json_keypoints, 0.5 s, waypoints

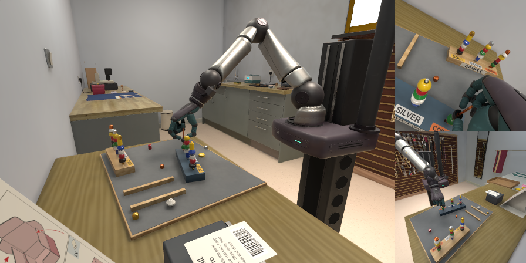R 551 -43 80, 1 11 -99, 100 -8 0, 9, tips 18 29 107, 18 63 108, 6 45 64, -10 41 58, -22 41 53. Base. Camera 704 667 334, -27 -92 -30, -96 29 -2
{"arm": {"points": [549.5, -55.4, 199.1, 536.0, -41.3, 79.8, 565.3, -43.7, 79.8], "thumb": [17.7, 29.3, 106.8], "index": [18.2, 62.6, 108.5], "middle": [6.4, 44.7, 64.1], "ring": [-9.7, 41.4, 58.0], "little": [-21.6, 40.9, 52.6]}, "base": [0.0, 0.0, 0.000]}

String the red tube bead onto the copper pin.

{"arm": {"points": [599.0, -110.4, 202.2, 582.9, -94.7, 82.9, 619.2, -100.6, 82.9], "thumb": [16.6, 24.7, 106.1], "index": [17.0, 69.2, 107.4], "middle": [6.4, 43.8, 73.1], "ring": [-9.7, 41.3, 63.0], "little": [-21.7, 40.9, 56.3]}, "base": [0.0, -0.1, 0.000]}
